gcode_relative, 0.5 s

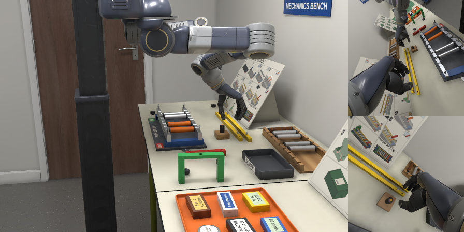R 397 -6 93, 0 0 -100, 100 -4 0, 37, tips 15 20 124, 21 72 126, 4 73 125, -13 73 121, -28 75 109. L 401 301 203, 0 0 -100, -9 100 0, 26, tips 15 -26 125, 21 -67 126, 4 -67 125, -13 -68 122, -27 -69 109. Base. Camera -125 -1363 511, 21 94 -28, 98 -22 -2

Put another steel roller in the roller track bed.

T1 G91 G1 X38.6 Y-47.8 Z-4.6 A-1.8 B-0.4 C-20.3 S37.3
